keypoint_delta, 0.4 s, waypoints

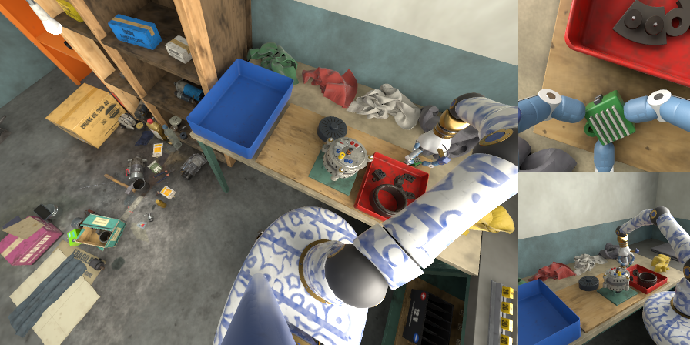R 613 688 352, 6 98 -20, -74 17 65, 37, tips 0 -26 133, 23 14 133, -23 14 133. Base. Camera 711, 0 91 40, 100 0 0

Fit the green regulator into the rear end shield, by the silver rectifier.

R499493500489504510513498490t500514493i486491491m514492491 B500500500
